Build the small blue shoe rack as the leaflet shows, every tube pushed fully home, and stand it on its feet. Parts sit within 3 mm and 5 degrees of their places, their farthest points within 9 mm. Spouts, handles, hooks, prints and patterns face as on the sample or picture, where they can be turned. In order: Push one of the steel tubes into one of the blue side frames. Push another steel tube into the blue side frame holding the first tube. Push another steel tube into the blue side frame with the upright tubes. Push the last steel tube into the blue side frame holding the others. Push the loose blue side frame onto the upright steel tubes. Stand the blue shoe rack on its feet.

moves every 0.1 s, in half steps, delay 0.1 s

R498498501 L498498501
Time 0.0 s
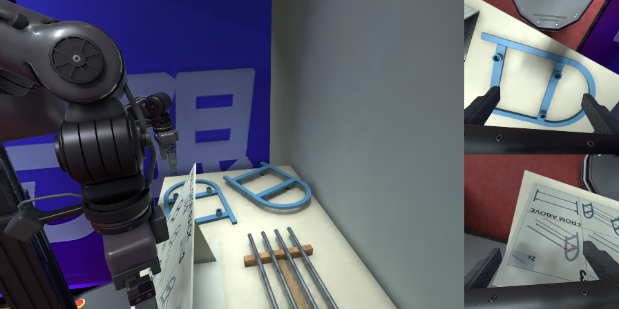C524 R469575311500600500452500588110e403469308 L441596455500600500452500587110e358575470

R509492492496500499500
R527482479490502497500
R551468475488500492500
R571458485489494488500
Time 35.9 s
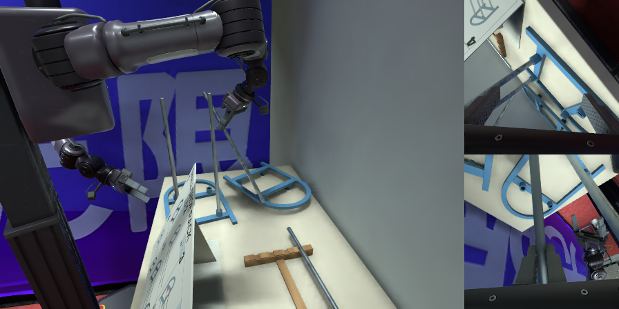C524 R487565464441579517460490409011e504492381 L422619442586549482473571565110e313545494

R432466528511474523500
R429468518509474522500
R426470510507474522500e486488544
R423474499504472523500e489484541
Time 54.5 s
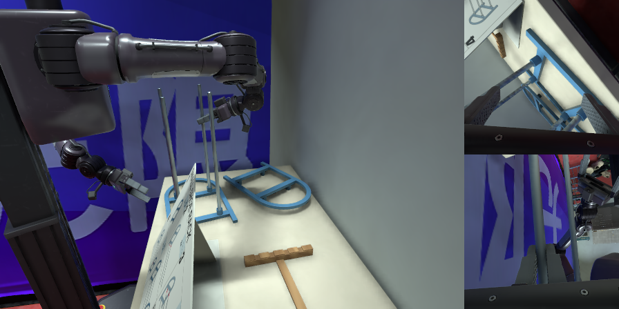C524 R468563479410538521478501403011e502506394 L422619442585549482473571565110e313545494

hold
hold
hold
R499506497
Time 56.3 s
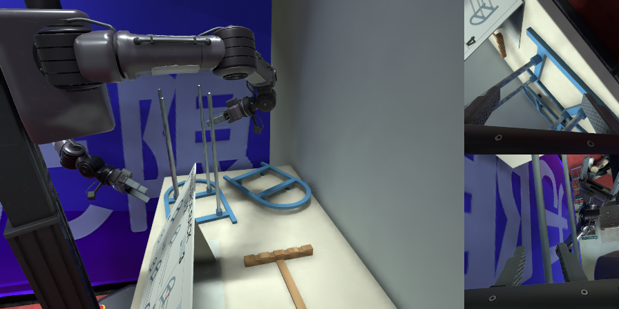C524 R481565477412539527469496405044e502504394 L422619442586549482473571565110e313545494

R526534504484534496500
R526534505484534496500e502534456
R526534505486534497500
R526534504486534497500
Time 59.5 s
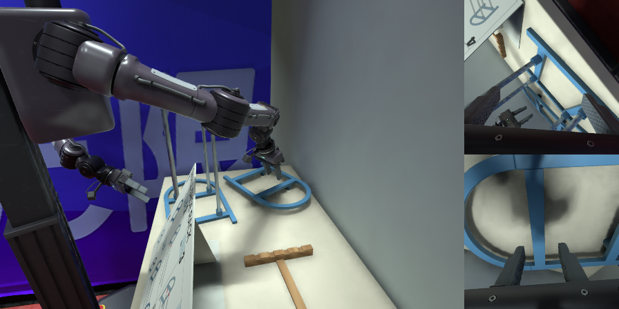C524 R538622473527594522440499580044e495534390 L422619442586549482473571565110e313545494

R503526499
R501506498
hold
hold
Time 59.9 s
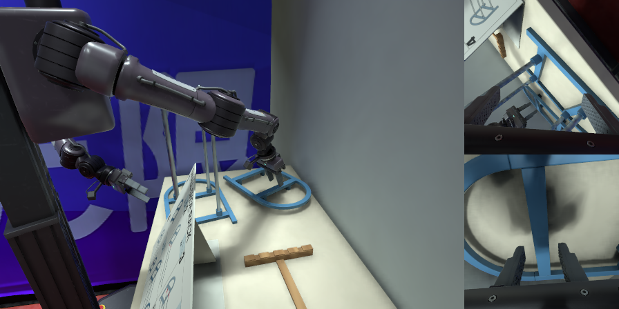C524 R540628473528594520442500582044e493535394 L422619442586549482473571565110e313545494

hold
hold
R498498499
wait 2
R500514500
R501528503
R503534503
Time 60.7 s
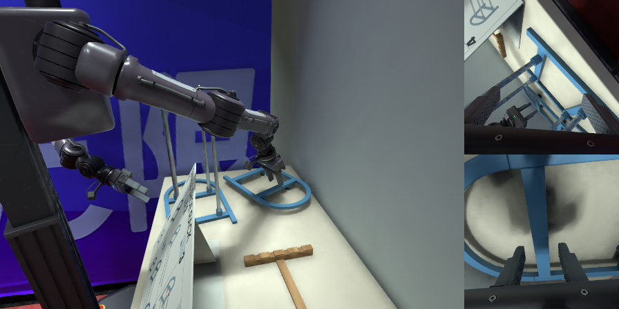C524 R540630473528594520442500582044e493536395 L422619442586549482473571565110e313545494

R503532503500502500500
R504530501
R503526499
R501514498
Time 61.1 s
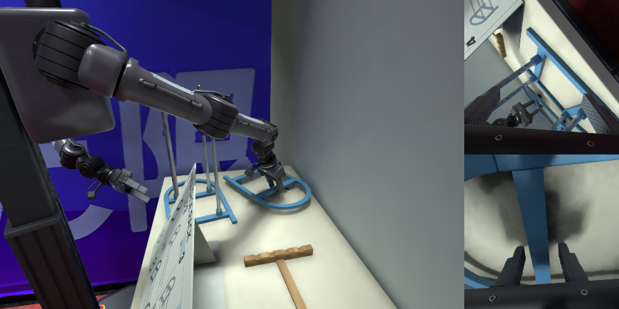C524 R541637474528594520443500582044e489538401 L422619442586549482473571565110e313545494

hold
hold
R499498497500500500460
R499498497500500500460
R499498497500500500460
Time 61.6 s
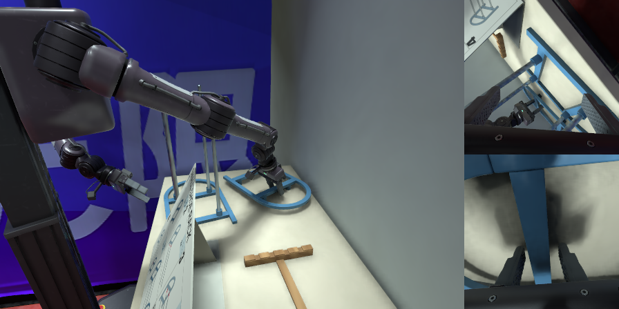C524 R541639474528594520443500582044e488539402 L422619442586549482473571565110e313545494

hold
R499496497500500500466
R498496499
hold
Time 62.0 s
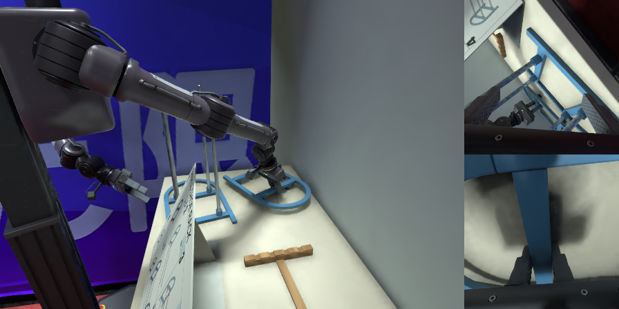C524 R541639474528594519443500582023e488539402 L422619442586549482473571565110e313545494

hold
hold
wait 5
R499468497
R499438497501498498500
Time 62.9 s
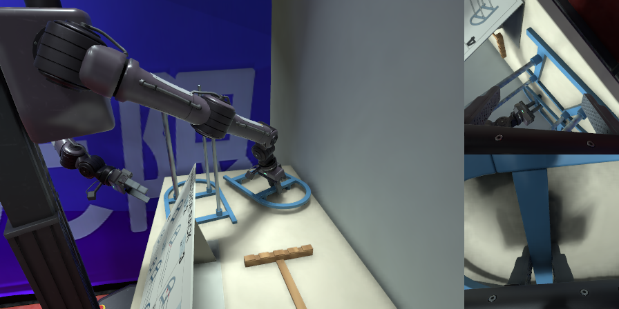C524 R541639474528594519443500582023e488539403 L422619442586549482473571565110e313545494

R498412499498490495500e536464467
R497396503494480493500
R500388506491476490500
R500388506490474488500
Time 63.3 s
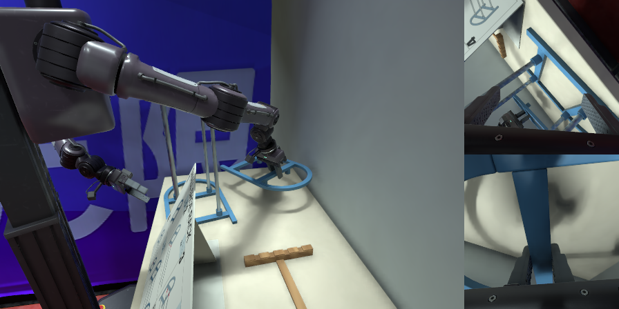C524 R541619475530593519435506576023e495532395 L422619441586549482473571565110e313545494

R497388507490472488500
R498390510490472488500e518444496
R498390510490470486500
R496388509490470488500
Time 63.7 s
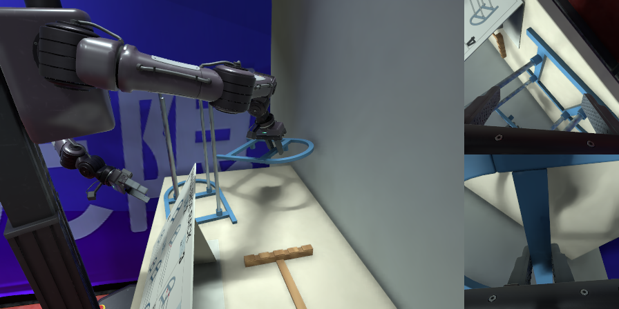C524 R541595477536591519421518559023e500521392 L422619442586549482473571565110e313545494

R494390511492470488500
R491392514495470492500
R485392516496468494500e505444504
R480392518495466496500e504428506
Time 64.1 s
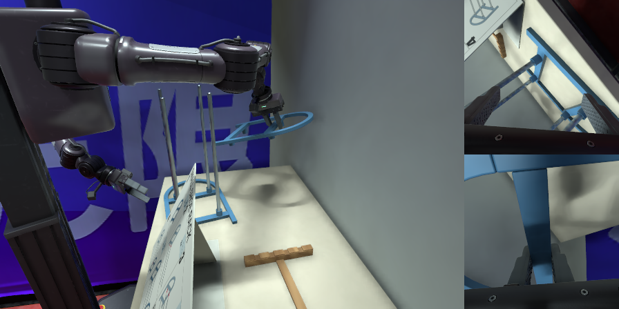C524 R540571480538590523412528537023e502510391 L422619442586549482473571565110e313545494

R475396521496464499500e499412508
R470400523497464501500e492406504
R467404524499464504500e486410503
R465406525502464507500e483416506
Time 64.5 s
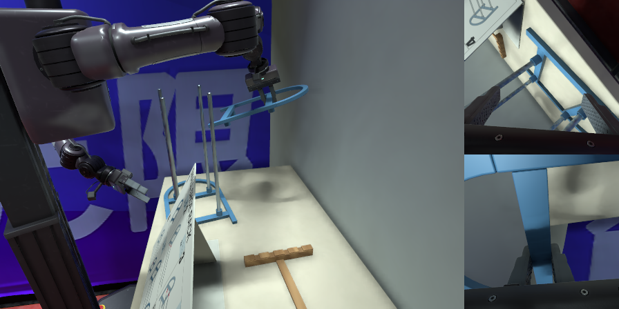C524 R534549485531590530405530511023e502492392 L422619442586549482473571565110e313545494

R463414525503466510500e478424507
R461418524502466511500e472430511
R457424524502466511500e474448518
R455430524504466512500e475458521
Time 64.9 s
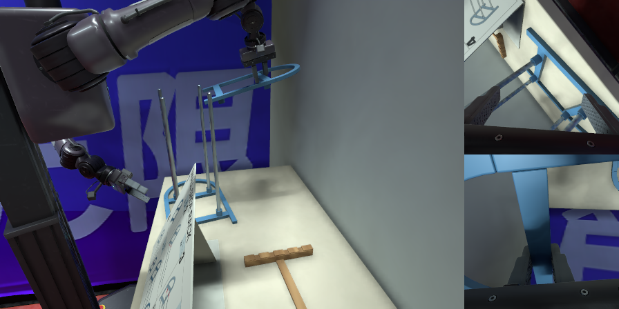C524 R526531491515591538404523485023e497474393 L422619442586549482473571565110e313545494

R454436519503466514500e473460522
R452440514501464513500e469460525
R450448509500464511500e469464525
R448454506501466509500e471470525
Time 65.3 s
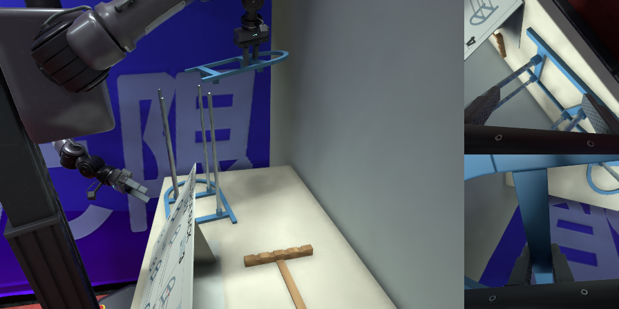C524 R516517496496591540410514459023e491465397 L422619442586549482473571565110e313545494

R448460502499466508500e472474524
R446466495499464508500e471472521
R446474490498464506500e473474515
R445480488499464504500e475478514
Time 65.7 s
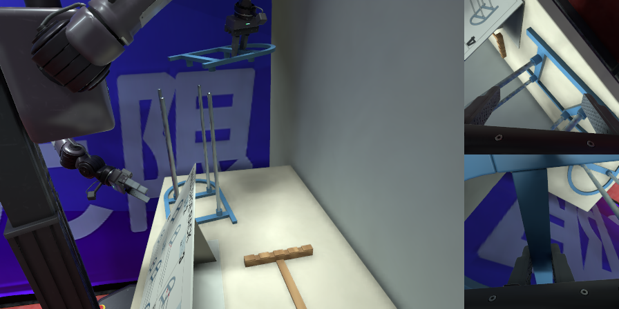C524 R505509496480591536424509436023e485458401 L422619442586549482473571565110e313545494

R444484483497464503500
R444490479497464503500
R443496476497464501500
R443500474497462501500
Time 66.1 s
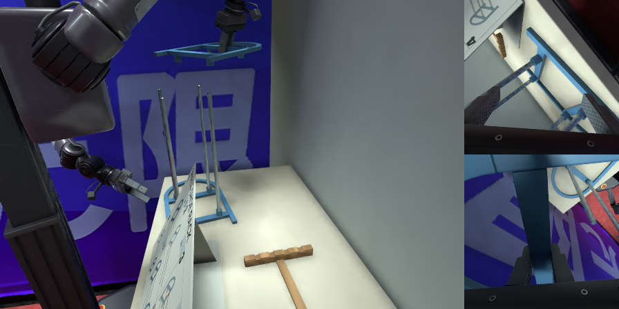C524 R493507493469591527445506417023e480453403 L422619442586549482473571565110e313545494

R443504470496462500500
R442510467496464499500
R441514465497464497500
R443514464497464497500
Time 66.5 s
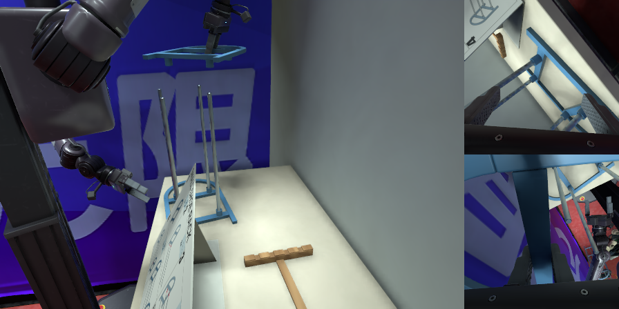C524 R480509487464592516471505404023e477450402 L422619442586549482473571565110e313545494

R443516464497464497500
R443516464497464497500
R445516464497464497500
R445518464496464499500
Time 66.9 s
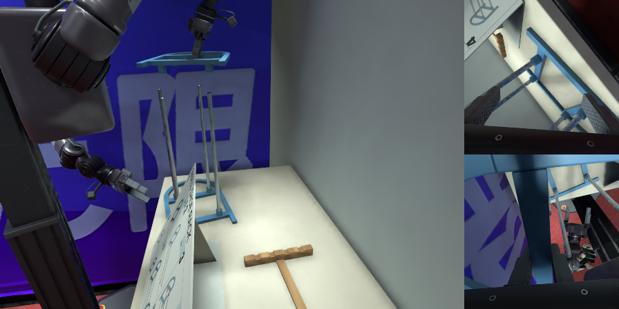C524 R467513480464593503499503400023e476447399 L422619442586549482473571565110e313545494

R445520464496464499500
R446524467497464497500
R459528474497474497500
R475532482498484499500
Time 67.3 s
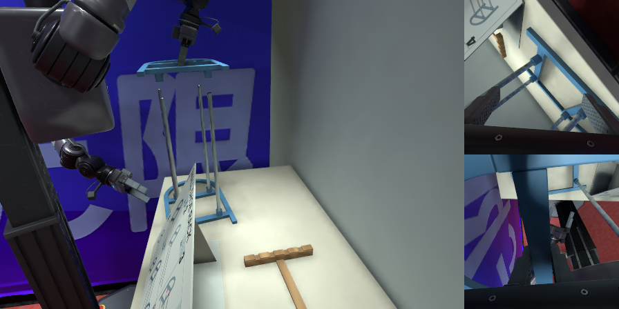C524 R456518473467594492526501403023e473445399 L422619442586549482473571565110e313545494

R489536489
R498534495500498500500
R501520496
hold
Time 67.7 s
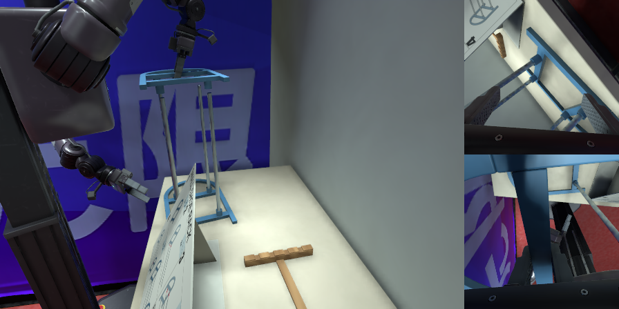C524 R454526472467594490531500405023e476448399 L422619442586549482473571565110e313545494

hold
hold
hold
hold
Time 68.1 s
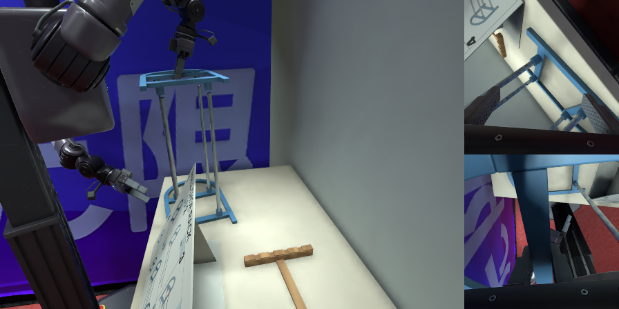C524 R454526472467594490530500405023e476448400 L422619442586549482473571565110e313545494

hold
R502500494
hold
hold
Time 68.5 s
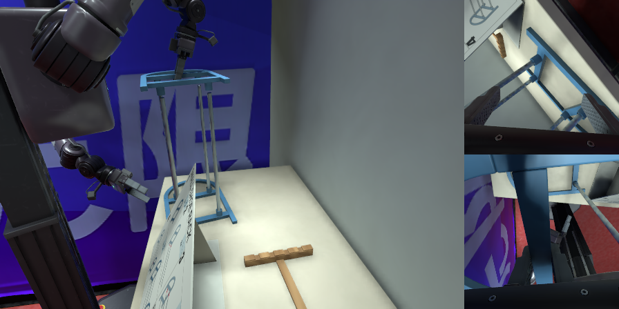C524 R454526472467594490530500405023e477448399 L422619442586549482473571565110e313545494

hold
R498504499498500499500e494496504
R500510500e495500507
R500514500e502506505
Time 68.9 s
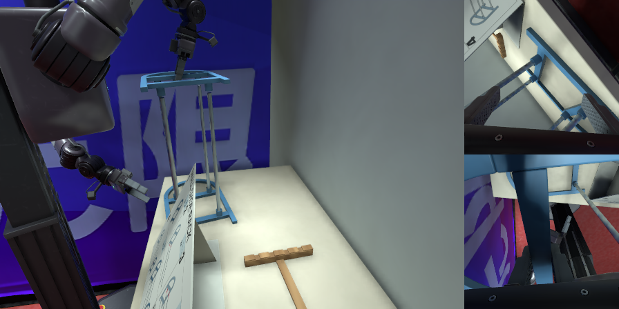C524 R454527472468594489530500405023e476448400 L422619442586549482473571565110e313545494

R499516497e507508505
R500518496e507510505
R499524497e511512506
R499526497500500500500e511512506
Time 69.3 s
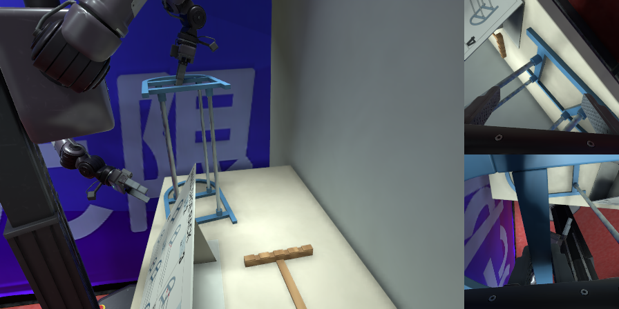C524 R454531472468594489530500405023e477449401 L422619442586549482473571565110e313545494

R499524497
R500528496501500498500
R500536496
R500536496
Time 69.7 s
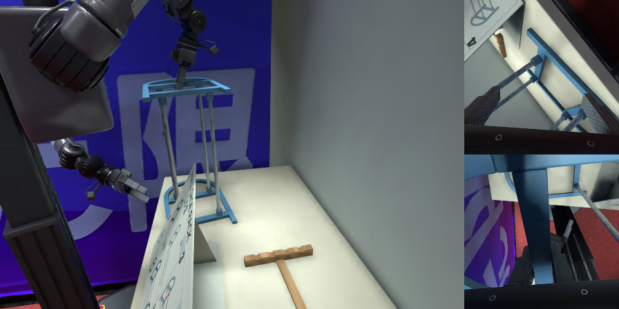C524 R454534473468594489530500405023e478451402 L422619441586549482473571565110e313544494

R499536497
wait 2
R499522497
R499508497
R499494497
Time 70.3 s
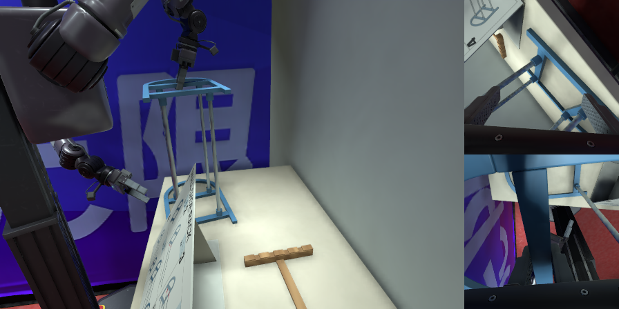C524 R454534472468594490530500405023e479451402 L422619441586549482473571565110e313545494

R499484497
R497482497498500499500
hold
R496492492
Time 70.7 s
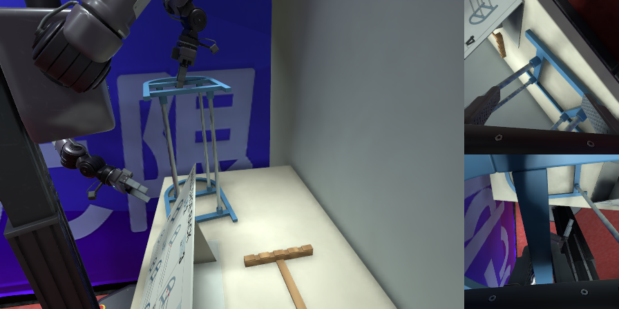C524 R455532473468594490530500405023e478450401 L422619442586549482473571565110e313545494

hold
hold
hold
hold
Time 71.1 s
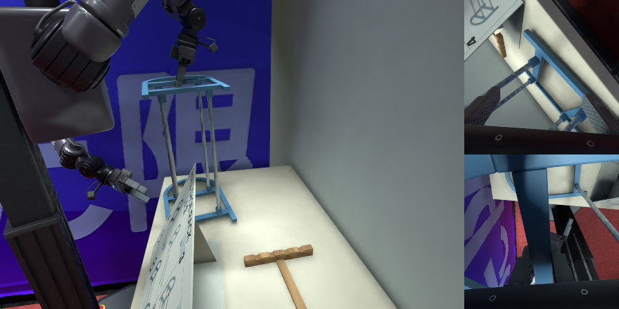C524 R454531472468594490530500405023e478450401 L422619442586549482473571565110e313545494

R508482478504500501500
R521468456509500504500
R540456438513502505500
R555454429515502506500
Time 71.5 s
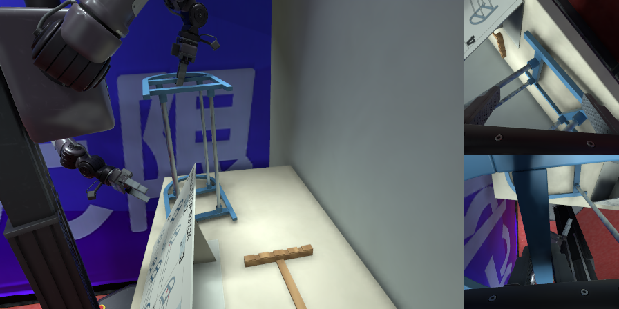C524 R456528469466594494530505405023e481450393 L422619442586549482473571565110e313545494

R564458428515504506500e508496398
R570464434516504504500e501500406
R573468442516504504500e497504418
R578472446516504504500e495508428
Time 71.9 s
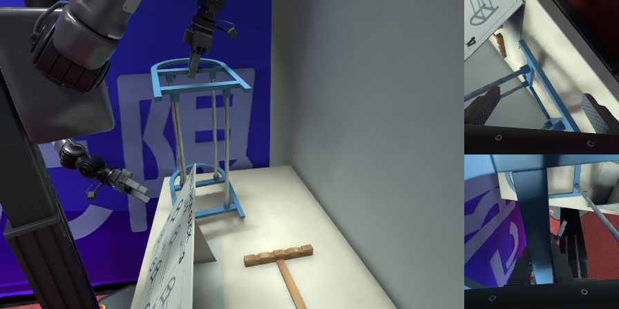C524 R470520454462592508527519406023e485450370 L422619441586549482473571565110e313545494

R585474451516506504500e497512441
R589476457518508504500e505520453
R593482464519508505500
R597488470522506504500
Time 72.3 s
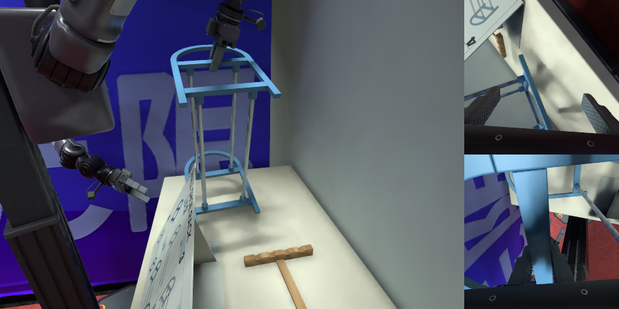C524 R489515443459589521523533408023e485453355 L422619442586549482473571565110e313545494

R599494482525508503500
R599504492526510504500e525540490
R596516502530508505500
R590530506532508506500e534560494
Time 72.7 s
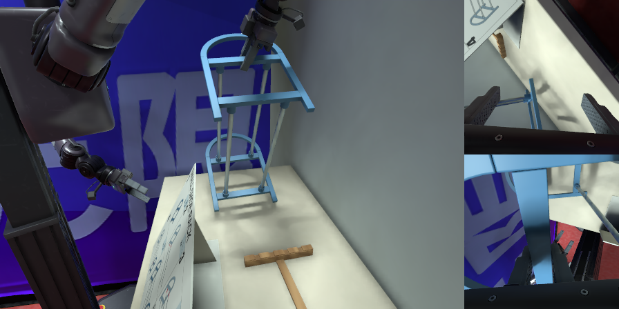C524 R511514439458581540516550415023e488460350 L422619441586549482473571565110e313545494

R575544500532508506500e531572480
R559554486533506504500e520572469
R539560464530504505500e507566453
R524560443528502504500
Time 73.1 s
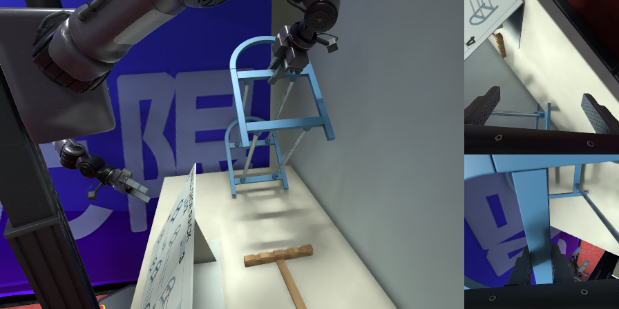C524 R529525438458566562509571430023e494475345 L422619442585549482473571565110e313545494

R512554428525500503500
R508548422525500503500
R507550419522500504500
R504554420522500504500e489540472
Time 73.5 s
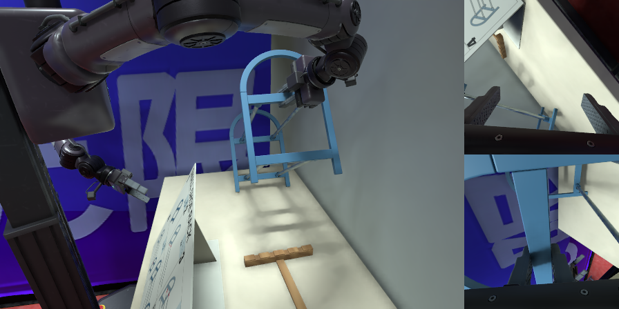C524 R534537423457551574506584446023e491487333 L422619441586549482473571565110e313545494

R504556422522500504500e496540483
R504560427520500503500
R505562429520500503500
R503564435520500503500
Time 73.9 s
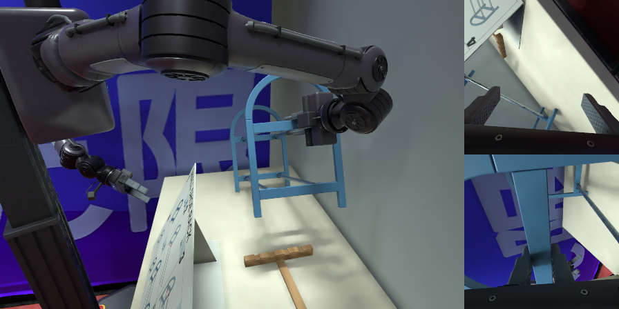C524 R536550406456536582505593463023e489495329 L422619441585549482473571565110e313545494

R501560458520500503500
R499554485520500503500
R491546529518500503500
R486540572516498502500
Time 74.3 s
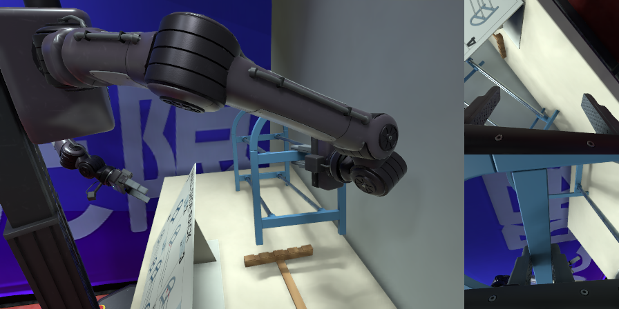C524 R537565395456520587503598479023e490505330 L422619441585549482473571565110e313545494

R483544590516496502500
R484552588516496502500
R487560557516498502500
R492566522514498503500
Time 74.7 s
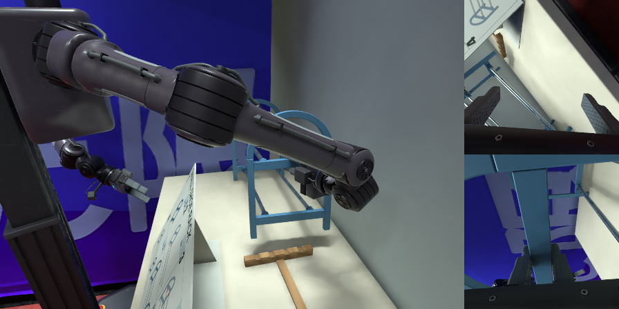C524 R535576412456509589501600490023e492519337 L422619442586549482473571565110e313545494

R496554499510498502500
R496536492506498502500
R495518496
hold
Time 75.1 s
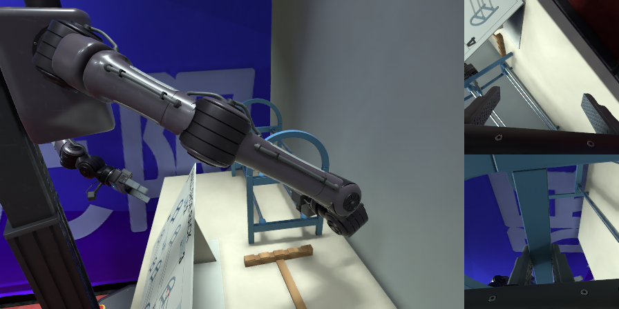C524 R535588413456499590500600501023e493530347 L422619441585549482473571565110e313545494

R495502502
hold
R497502503498498499521
hold
